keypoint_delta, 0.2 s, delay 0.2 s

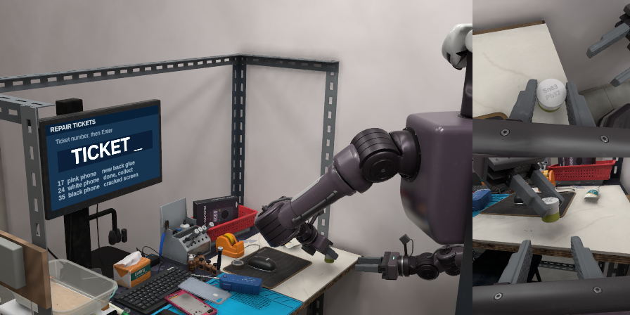R 415 807 1664, -92 15 35, 36 0 93, 46. L 321 787 1700, 63 66 41, 55 0 -84, 33. Camera 850, 0 26 96, 100 -2 0

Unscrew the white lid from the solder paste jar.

R487509505500500500500500500 L500527500483501527519501472
